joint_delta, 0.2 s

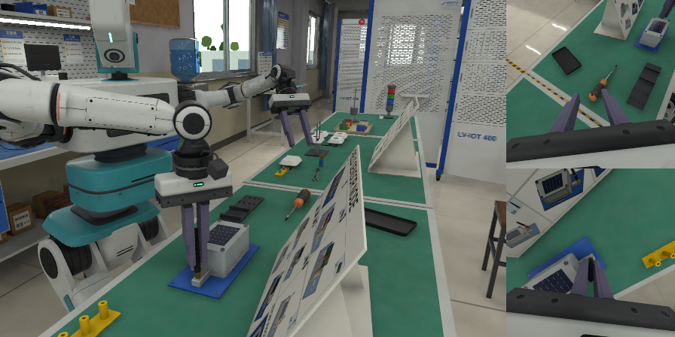R joints 110 32 -111 87 -72 81 77, 510 -172 66, -1 0 -100, -44 -90 0, 11. L joints 100 103 -80 119 -70 71 -19, 411 392 173, 53 -37 -77, -57 -82 0, 50. Torso joints 253. Base. Camera 959 -608 427, -57 77 -29, 81 59 1

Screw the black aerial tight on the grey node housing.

R522493465501519475769489 L500499499500500500500500 B500500500
